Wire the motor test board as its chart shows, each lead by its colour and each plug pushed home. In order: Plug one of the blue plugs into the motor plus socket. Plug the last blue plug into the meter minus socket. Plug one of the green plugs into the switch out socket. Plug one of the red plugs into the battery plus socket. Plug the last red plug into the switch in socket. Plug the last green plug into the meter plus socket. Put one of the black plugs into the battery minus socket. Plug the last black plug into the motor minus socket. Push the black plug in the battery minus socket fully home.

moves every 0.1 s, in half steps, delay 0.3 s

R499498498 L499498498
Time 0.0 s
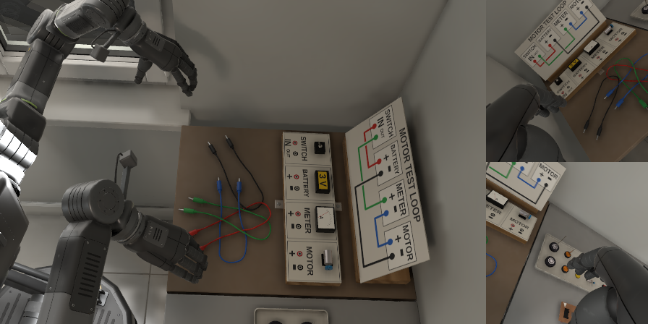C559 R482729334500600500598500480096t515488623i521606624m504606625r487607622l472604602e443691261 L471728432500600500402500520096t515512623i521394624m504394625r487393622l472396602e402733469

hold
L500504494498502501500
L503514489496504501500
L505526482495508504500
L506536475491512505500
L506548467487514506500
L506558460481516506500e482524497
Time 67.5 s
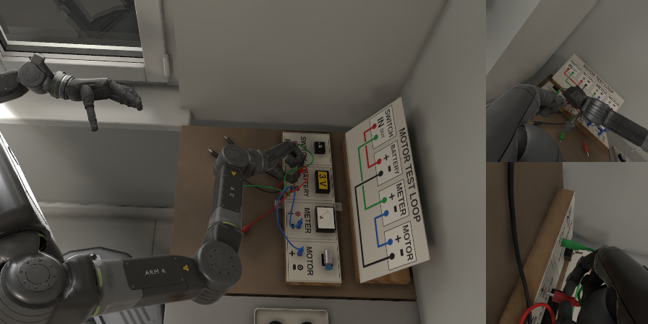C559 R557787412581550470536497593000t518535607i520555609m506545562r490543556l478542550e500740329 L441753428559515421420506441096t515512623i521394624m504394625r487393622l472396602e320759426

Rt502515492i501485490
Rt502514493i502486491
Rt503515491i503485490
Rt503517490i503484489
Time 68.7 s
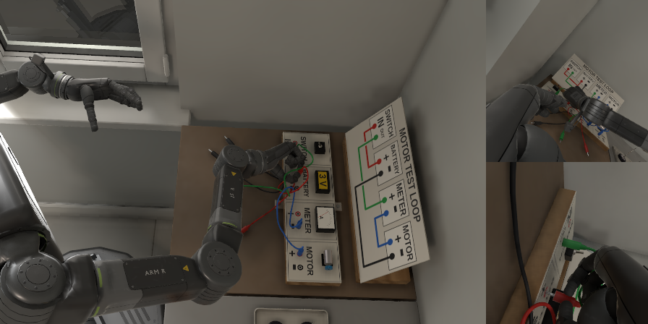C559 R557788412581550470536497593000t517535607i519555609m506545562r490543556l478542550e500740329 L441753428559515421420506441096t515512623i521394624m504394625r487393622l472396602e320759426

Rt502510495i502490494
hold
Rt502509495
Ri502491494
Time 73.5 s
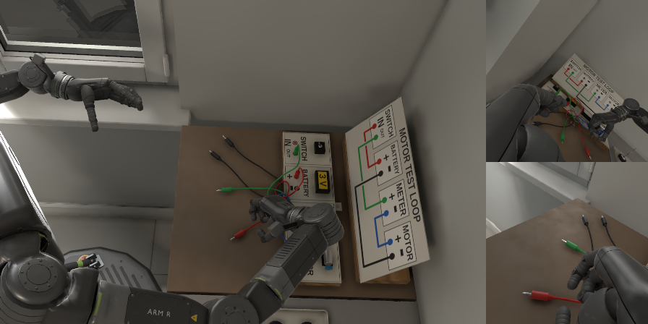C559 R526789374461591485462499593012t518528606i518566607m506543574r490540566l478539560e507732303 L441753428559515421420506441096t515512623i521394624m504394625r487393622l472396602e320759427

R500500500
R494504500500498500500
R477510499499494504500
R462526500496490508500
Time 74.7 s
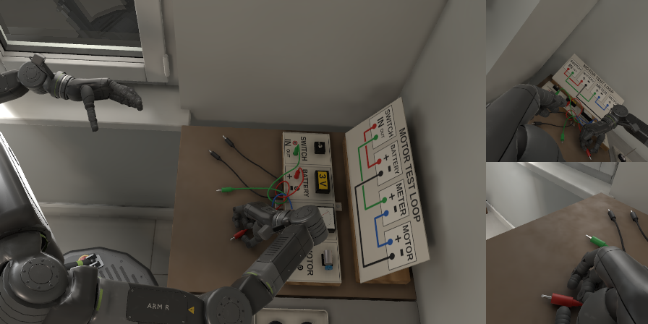C559 R517800374457587478454500589012t518528606i518566607m506543574r490540566l478539560e505738308 L441753428559515421420506441096t515512623i521394624m504394625r487393622l472396602e320759427

hold
hold
Rt499504500i500495500
R497500499
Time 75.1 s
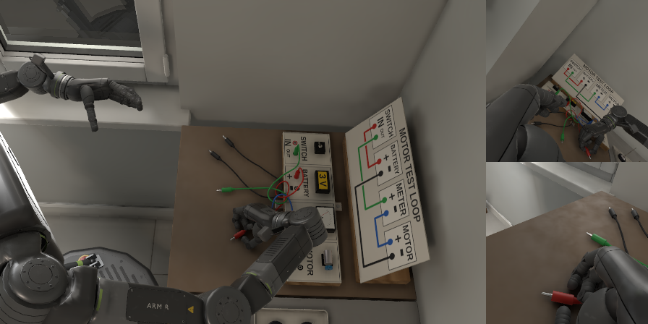C559 R517801374457588478454500589012t518528606i518566607m506543574r490540566l478539560e504739309 L441753428559515421420506441096t515512623i521394624m504394625r487393622l472396602e320759427

Ri500495500
Rt500502500i501495500
Rt500502500i501495500
Rt500502500i501495500
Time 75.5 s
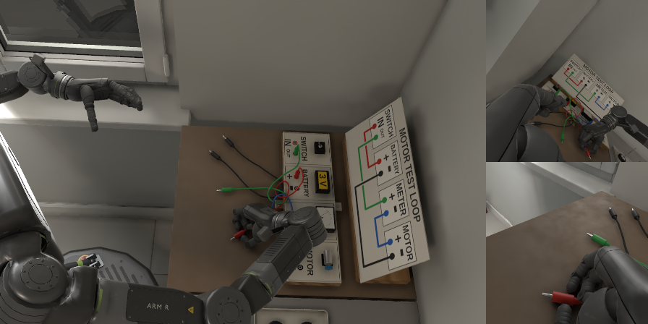C559 R517801374457588478454500589007t518531606i518562608m506543574r490540566l478539560e504739309 L441753428559515421420506441096t515512623i521394624m504394625r487393622l472396602e320759427

R500502500t500503500i500495500
R503500501t500501500i500498499
R502494506t500508497i501492496m500500498r500500498l501500498
R502486512t501514493i502487492m500500497r500500497
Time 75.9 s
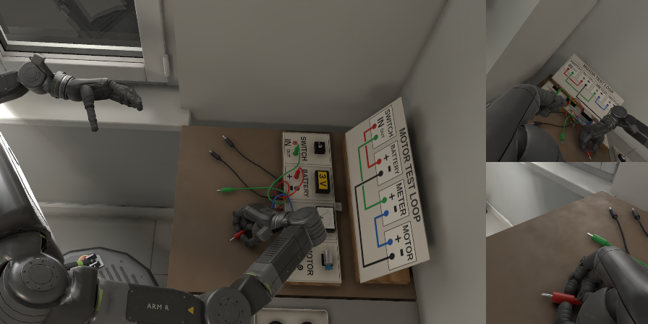C559 R517801374457587478454500589002t518533606i519557608m506543574r490540566l478539560e504739308 L441753428559515421420506441096t515512623i521394624m504394625r487393622l472396602e320759427

R504470524t501512494i502489494m500500497r500500497l501500497e508482516
R506458536501500497500t501507497i501494497m500500497r500500497
R510444556510500480500m500500497r500500497l501500497
R514434575519500462500t501507496m500500497r500500497
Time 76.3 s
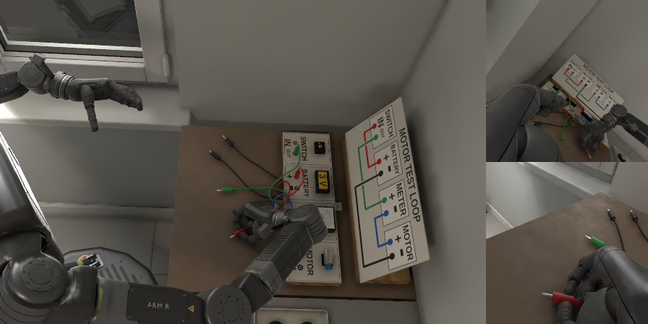C559 R517800376457587478454500589000t518534606i521555608m506543572r490540564l479539558e505739309 L441753428559515421420506441096t515512623i521394624m504394625r487393622l472396602e320759427

R522432587524498452500m500500497r500500497l500500498
R528440592526498450500t501508495i500492495m500500497r500501497l500500498
R531454595526500451500t501510495i501491494m500500497l500501498
R536460598528500451500t501511494i501489493m500500497r500501498e507478529
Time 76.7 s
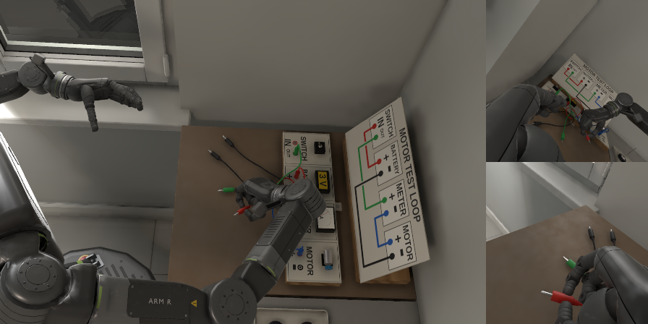C559 R520789388472595486454500589000t517534606i520555608m506543568r490540560l479539554e507734311 L441753428559515421420506441096t515512623i521394624m504394625r487393622l472396602e320759426

R541470598527500449500t501513493i501488492m500501498l500501499
R544478597527498447500t501514492i499487492r499501499l500501499
R547488592527498447500t502515492i500486491m500502499
R552494588529498446500m500501499r500501499l500501499
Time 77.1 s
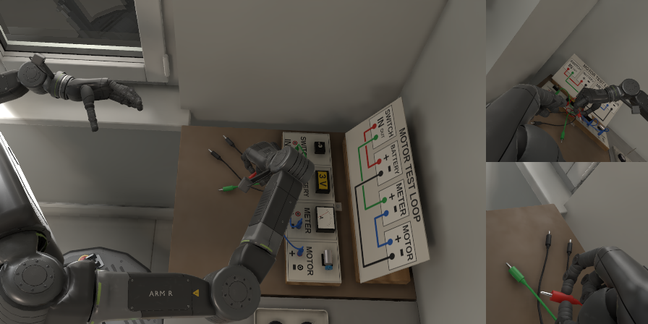C559 R527780409506600504453500588000t517534606i523555608m506543564r490541557l479540552e508729316 L441753428559515421420506441096t515512623i521394624m504394625r487393622l472396602e320759426

R555504579531500446500t501514492i503486490r500501499
R554512569530500444500
R555522553528500444500
R555528541529498446500
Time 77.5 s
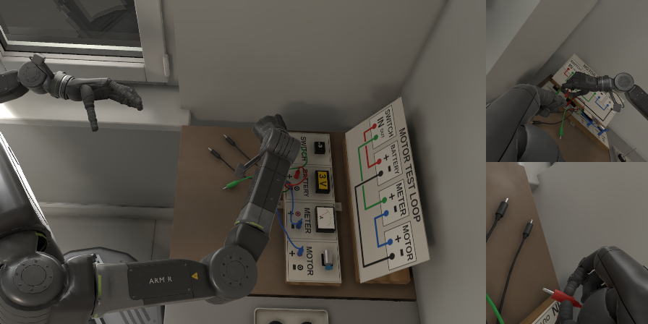C559 R538777428540589522452500588000t517535606i519555608m506545563r490542556l478541551e507728324 L441753428559515421420506441096t515512623i521394624m504394625r487393622l472396602e320759427

R547532522525498454500t502516491i503485490r500501500
R539530508520500464500e484524509
R529526499510500480500
R525520492503500491500t501512494i502488493
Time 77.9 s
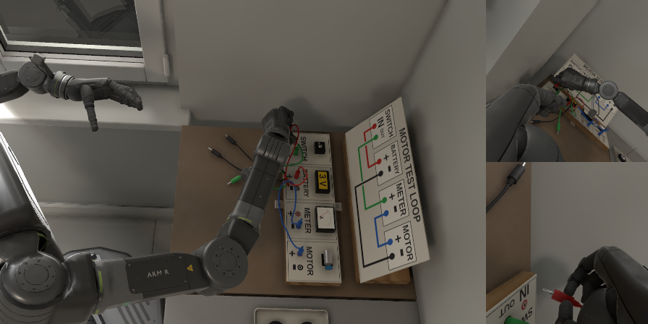C559 R550780440568562538451499587000t517535606i519555608m506545562r490543556l478542551e503734330 L441753428559515421420506441096t515512623i521394624m504394625r487393622l472396602e320759427

R516512492501500497500t501507497i501492496
hold
Rt501509496i501491495
Rt501511495i502489494
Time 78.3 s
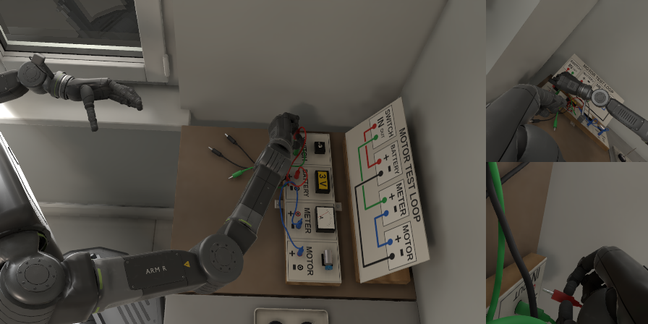C559 R556784441575550542451500587000t517535606i520555608m506545562r490543556l478542551e501737332 L441753428559515421420506441096t515512623i521394624m504394625r487393622l472396602e320759426

Rt502513494i503488493
Rt502514492i503486491
Rt502516491i503485490
Ri504484490
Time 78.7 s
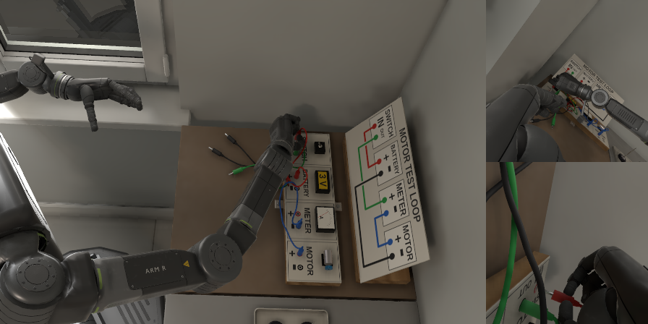C559 R556784440575550542451500587000t517535606i519555609m506545562r490543556l478542551e500737333 L441753428559515421420506441096t515512623i521394624m504394625r487393622l472396602e320759426

hold
hold
hold
hold
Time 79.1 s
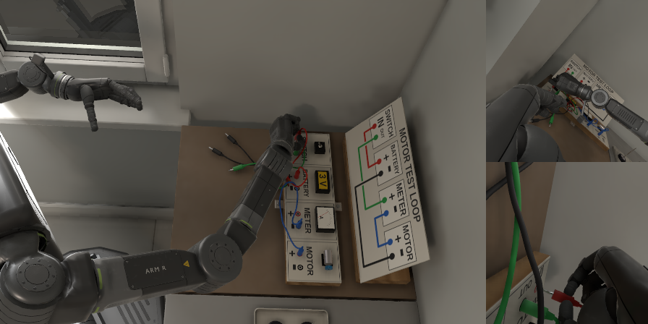C559 R556784440575550542451500587000t517535606i519555609m506545562r490543556l478542551e500737333 L441753428559515421420506441096t515512623i521394624m504394625r487393622l472396602e320759426

hold
hold
hold
hold
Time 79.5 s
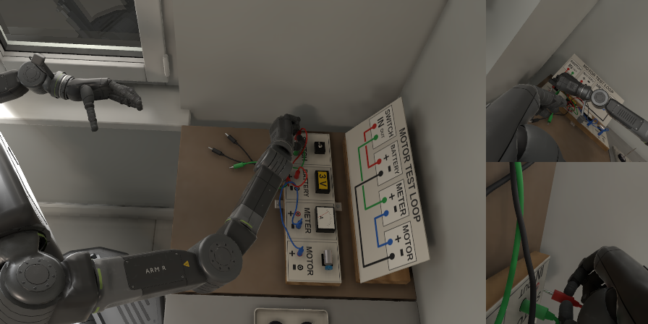C559 R556784440575550542451500587000t517535606i518555609m506545562r490543556l478542551e500737333 L441753428559515421420506441096t515512623i521394624m504394625r487393622l472396602e320759426

hold
hold
hold
hold
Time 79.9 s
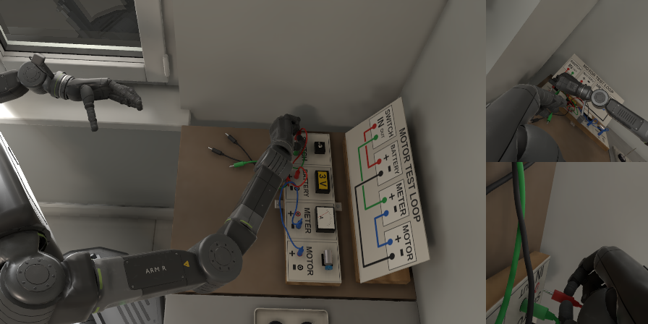C559 R556784440575550542451500587000t517535606i518555609m506545562r490543556l478542551e500737333 L441753428559515421420506441096t515512623i521394624m504394625r487393622l472396602e320759426

R503504501501500497500
R503508503
R503508503
R503506501502500499500
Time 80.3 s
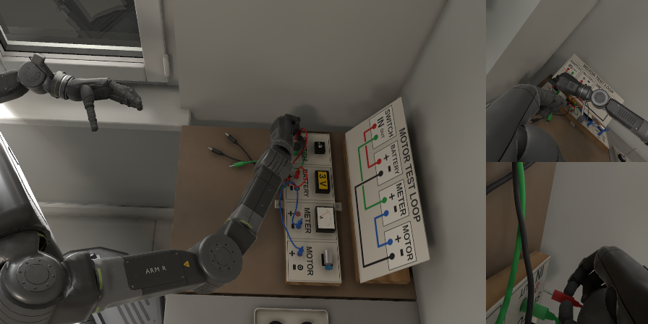C559 R556784440575550542451500587000t517535606i518555609m506545562r490543556l478542551e500737333 L441753428559515421420506441096t515512623i521394624m504394625r487393622l472396602e320759426

R502508499
R499508498
R499508498
R499510498
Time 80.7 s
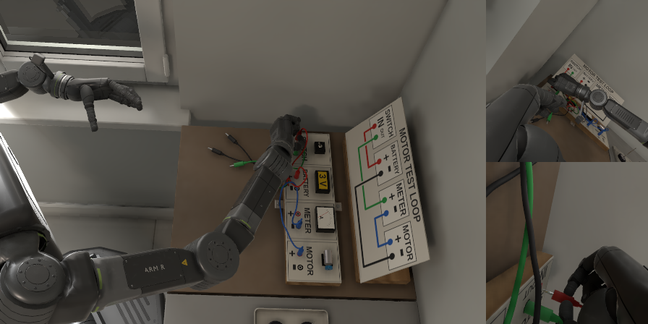C559 R557786441576549542451500587000t517535606i518555609m506545562r490543556l478542551e499739334 L441753428559515421420506441096t515512623i521394624m504394625r487393622l472396602e320759426

hold
hold
hold
hold
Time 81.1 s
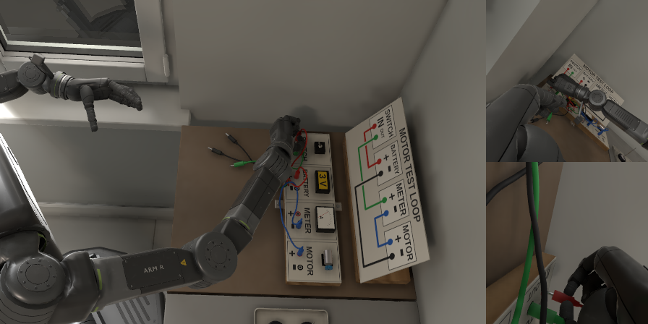C559 R557787441576549542451500587000t516535606i518555609m506545562r490543556l478542551e498740335 L441753428559515421420506441096t515512623i521394624m504394625r487393622l472396602e320759426

hold
hold
hold
hold
hold
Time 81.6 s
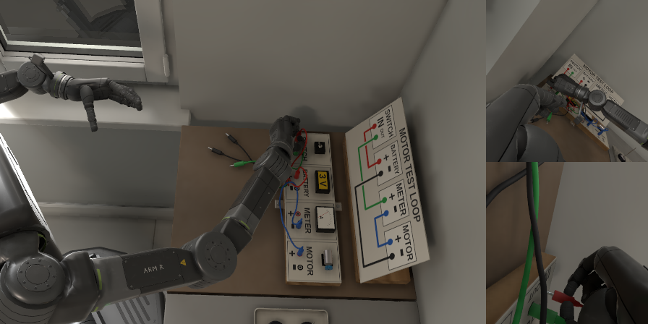C559 R557787441576549542451500587000t516535606i519555609m506545562r490543556l478542551e498740335 L441753428559515421420506441096t515512623i521394624m504394625r487393622l472396602e320759426

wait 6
R501500496
R501496497
R501494497506500500500
R499496498511500501500
hold
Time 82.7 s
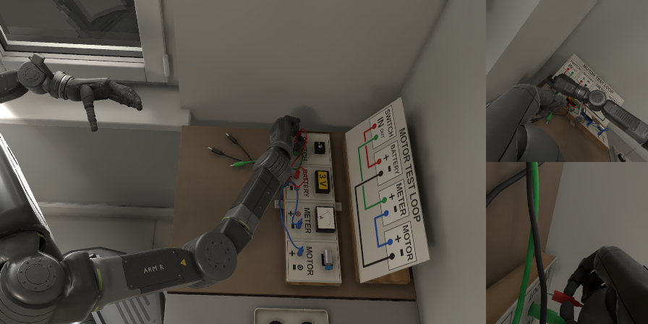C559 R557787441576549542451500587000t516535607i519555609m506545562r490543556l478542551e498740335 L441753428559515421420506441096t515512623i521394624m504394625r487393622l472396602e320759426

R499502498
R499506498
R499508498
R499508498
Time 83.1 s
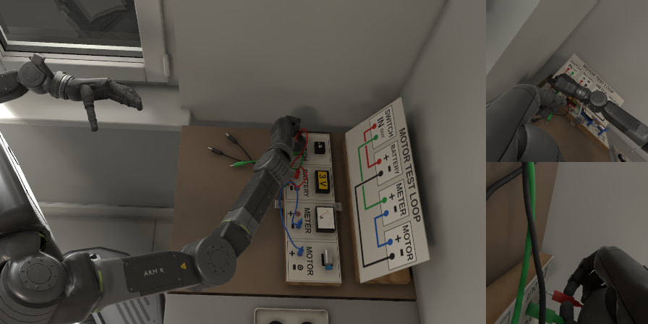C559 R557786441576548544452496587000t516535607i519555609m506545562r490543556l478542551e497742334 L441753428559515421420506441096t515512623i521394624m504394625r487393622l472396602e320759426

R499510498
hold
R501508496
hold
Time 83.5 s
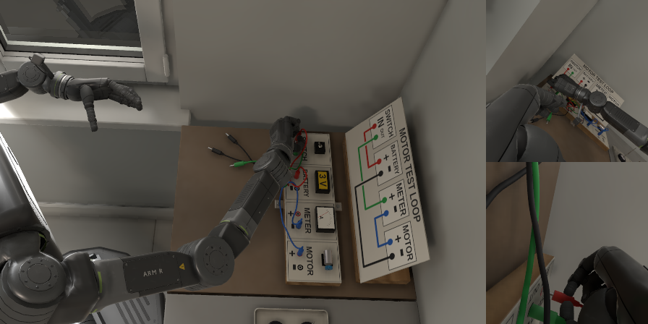C559 R557787441576547544452496587000t516535607i519555609m506545562r490543556l478542551e497742334 L441753428559515421420506441096t515512623i521394624m504394625r487393622l472396602e320759426

hold
R501500497
R501496497
R502494499504498501500
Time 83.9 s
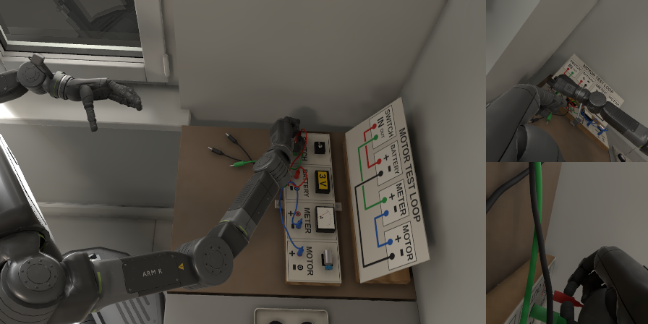C559 R557787441576547544452496587000t515535606i518555609m506545562r490543556l478542551e496743335 L441753428559515421420506441096t515512623i521394624m504394625r487393622l472396602e320759426

R503496501506498500500
hold
R500504500
R499506498
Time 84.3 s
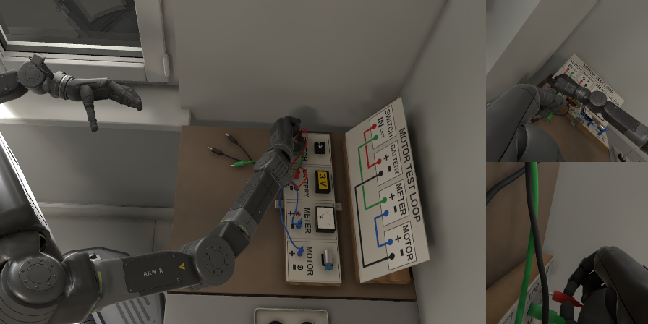C559 R557786441576547545451496587000t516535607i518555609m506545562r490543556l478542551e497742334 L441753428559515421420506441096t515512623i521394624m504394625r487393622l472396602e320759426

R499508498
R499508498
R499510498
hold
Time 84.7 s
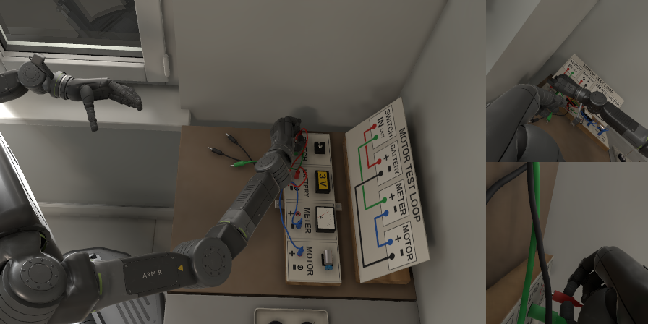C559 R557786442576546546451495587000t516535607i518555609m506545562r490543556l478542551e495744335 L441753428559515421420506441096t515512623i521394624m504394625r487393622l472396602e320759426

hold
hold
hold
hold
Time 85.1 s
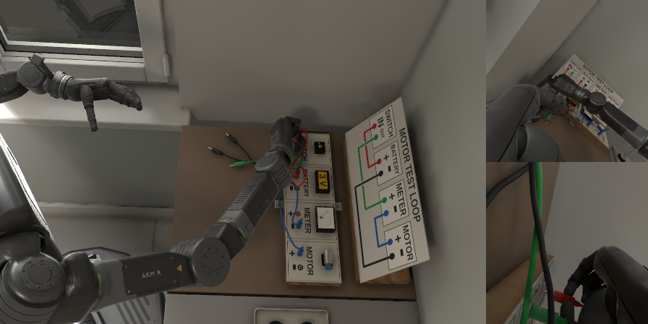C559 R557787442576546546451494587000t515535606i518555609m506545562r490543556l478542551e495745336 L441753428559515421420506441096t515512623i521394624m504394625r487393622l472396602e320759426

R501500496
R501492497
R502484499e514486491
R501478504e515482493
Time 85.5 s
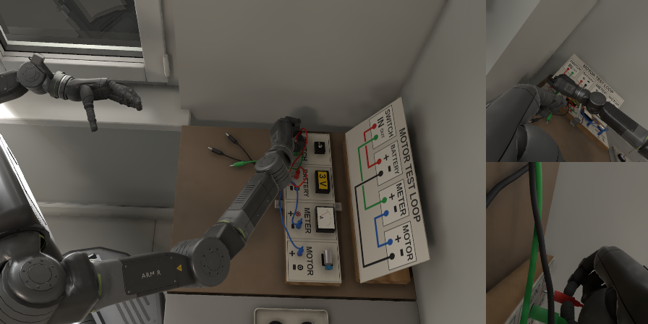C559 R557787442576546546451494587000t515535606i518555609m506545562r490543556l478542551e495744336 L441753428559515421420506441096t515512623i521394624m504394625r487393622l472396602e320759426

Rt504517490i504484489e510488497
R500490500t503513493i503487492
R499496498502500499500t502508496i502491495
hold
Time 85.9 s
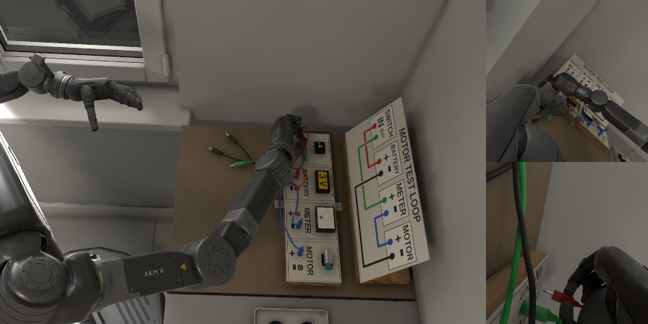C559 R557784442576547546451495587000t516535607i519555609m506545562r490543556l478542551e497742334 L441753428559515421420506441096t515512623i521394624m504394625r487393622l472396602e320759426

Rt501509496
hold
hold
hold
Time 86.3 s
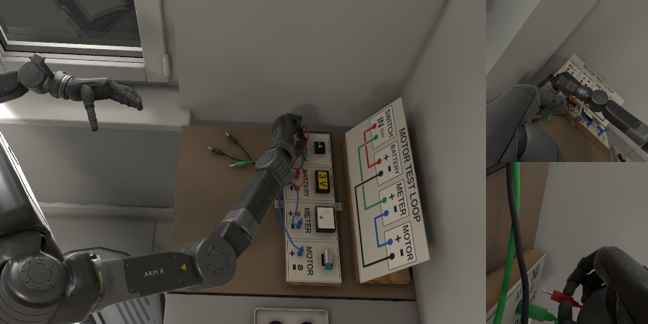C559 R557784442576546546451494587000t518535607i519555609m506545562r490543556l478542551e497742334 L441753428559515421420506441096t515512623i521394624m504394625r487393622l472396602e320759426

R499496498
hold
hold
hold
hold
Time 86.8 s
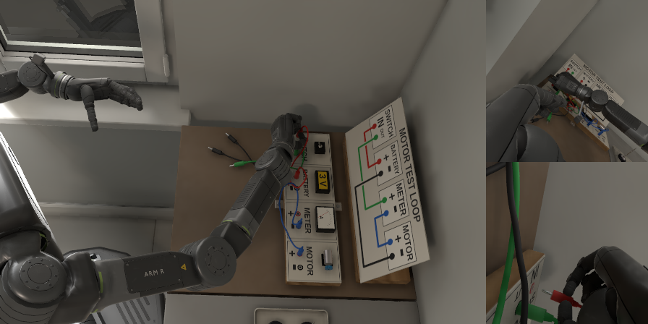C559 R557783442576546546451494587000t518535607i519555609m506545562r490543556l478542551e498741334 L441753428559515421420506441096t515512623i521394624m504394625r487393622l472396602e320759426

hold
R503500495 B500500501
R503500491 B501501503
R504498486500502500500 B501501504
R504498486 B501502504
R507498483500502500500 B501502505
R508500479501502502500 B502502506
